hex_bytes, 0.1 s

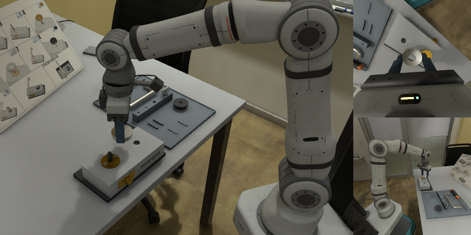R -107 568 651, 0 100 1, 4 1 -100, 52. Base. Camera 691, 3 62 78, 100 -5 0

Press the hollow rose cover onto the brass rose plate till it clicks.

7AA89B8178008008009D7800800800
